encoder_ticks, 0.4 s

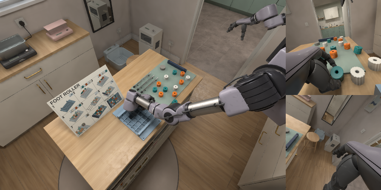R joints -30 114 127 40 -34 81, 487 -386 1201, 0 0 -100, 100 0 0, 96, tips 15 -12 123, 26 105 124, 5 106 125, -16 106 122, -40 102 103. L joints 26 24 46 79 -87 -75, 453 318 877, -25 -43 -87, -57 79 -23, 18, tips 15 -23 125, 22 -69 126, 5 -43 71, -11 -40 62, -27 -38 56. Torso joints 781. Base. Camera -32 679 1837, 50 -29 -81, -50 -86 0
1704,3344,3489,2500,1666,2969,96,15,-12,123,26,105,124,5,106,125,-16,106,122,-40,102,103,2338,2325,2570,2942,1053,1198,18,15,-23,125,22,-69,126,5,-43,71,-11,-40,62,-27,-38,56,781,0,0,2048

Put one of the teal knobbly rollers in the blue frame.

1704,3344,3489,2500,1666,2969,96,15,-12,123,26,105,124,5,106,125,-16,106,122,-40,102,103,2324,2330,2605,2948,1050,1219,3,16,-30,123,21,-62,124,5,-43,67,-11,-41,59,-27,-39,54,781,0,0,2048
